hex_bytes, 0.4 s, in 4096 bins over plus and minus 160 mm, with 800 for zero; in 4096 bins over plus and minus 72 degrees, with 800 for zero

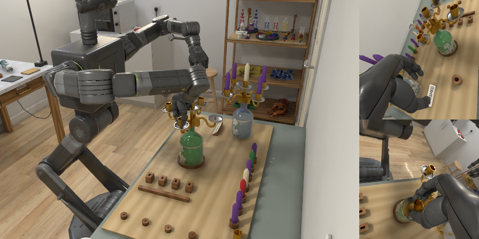R -5 544 1001, 1 100 4, -40 -3 91, 19, tips 14 28 124, 24 62 125, 6 63 125, -10 40 60, -21 40 54. L 66 514 1371, 0 100 0, -32 0 95, 45, tips 15 -16 124, 24 -76 125, 6 -77 125, -10 -40 66, -22 -39 59. Base. Camera 1571, -1 48 88, 100 2 0

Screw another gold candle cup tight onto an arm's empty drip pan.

8068038007FF809CE7F4B80080080080080080080080080080180D7F27F780C7E18037FC7FF800800800882800800800800800800800800800800800800800800800800800800
